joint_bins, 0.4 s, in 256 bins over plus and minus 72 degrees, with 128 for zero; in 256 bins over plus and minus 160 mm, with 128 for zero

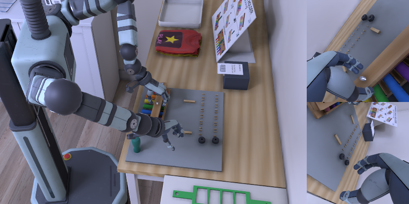R joints 153 46 -7 123 -6 7 -109, 490 -306 936, 44 -26 -86, 51 86 1, 50, tips 13 8 105, 20 71 105, 5 71 105, -8 34 56. L joints 114 0 49 113 45 30 3, 450 -20 845, 0 -2 -100, -96 27 -1, 40, tips 12 -13 104, 20 -66 106, 5 -66 105, -8 -34 55. Torso joints 712. Base. Camera 379 -1062 1908, 4 70 -71, 100 -9 -4

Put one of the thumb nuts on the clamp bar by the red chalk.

98 110 158 94 140 112 177 116 128 131 128 128 124 128 128 125 128 128 128 128 146 144 131 143 128 120 114 127 128 128 128 128 128 128 128 128 128 128 128 128 127 128 128 128
